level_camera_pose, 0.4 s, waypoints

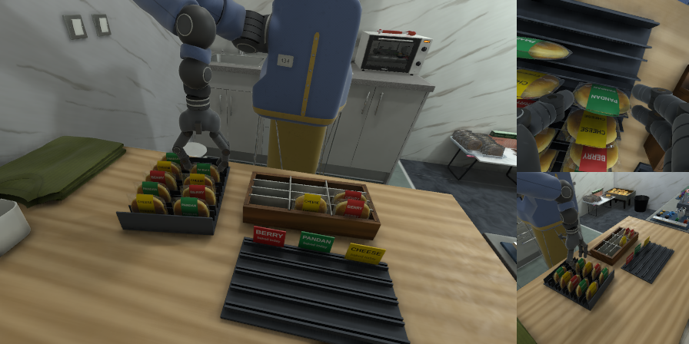R -147 406 616, 0 100 0, 99 0 11, 76, tips 0 -50 177, 15 47 178, -15 50 178. Base. Camera 503, 3 57 82, 100 -5 0
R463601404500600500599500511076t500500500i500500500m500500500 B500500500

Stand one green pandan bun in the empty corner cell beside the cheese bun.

R463594404500600500599500511058t500505500i500497500m500493500
